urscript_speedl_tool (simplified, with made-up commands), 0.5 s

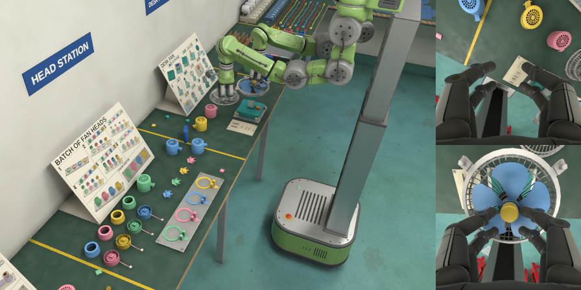R 219 1009 1704, -1 100 -4, 33 4 94, 34, tips 19 -25 146, 18 25 147, -18 25 147, -18 -25 146. L 58 977 1513, 0 100 0, -13 0 99, 39, tips 18 28 146, 18 -27 147, -18 -28 146, -18 28 147. Base. Camera 1197, 2 64 77, 100 -3 0

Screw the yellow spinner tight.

right: speedl(in_tool([0.003, 0.020, 0.000, -0.01, -0.05, -1.17]), a=5)
right: rq_move(186)
right: set_thumb([0.000, 0.000, 0.000])
right: set_index([0.000, 0.000, 0.000])
right: set_middle([0.000, 0.000, 0.000])
right: set_ring([0.000, 0.000, 0.000])
left: speedl(in_tool([0.000, 0.000, 0.000, 0.00, 0.00, 0.00]), a=5)
left: rq_move(175)
left: set_thumb([0.000, 0.000, 0.000])
left: set_index([0.000, 0.000, 0.000])
left: set_middle([0.000, 0.000, 0.000])
left: set_ring([0.000, 0.000, 0.000])
set_base([0.000, 0.000, 0.000])
